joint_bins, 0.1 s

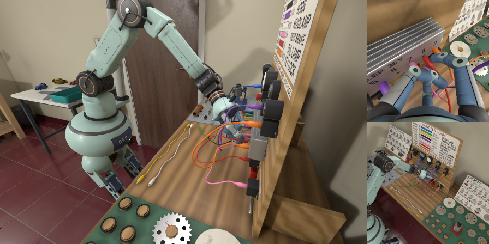R joints -6 32 99 -99 41 -114, 654 -92 1006, 63 -58 -52, -77 -52 -36, 25, tips 0 28 101, 16 5 142, -15 6 142. Torso joints 268. Base. Camera 658 -554 1305, -35 80 -48, 92 38 -4

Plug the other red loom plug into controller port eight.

128 128 128 128 128 128 64 128 128 128 128 129 129 128 129 129 128 128 128 128
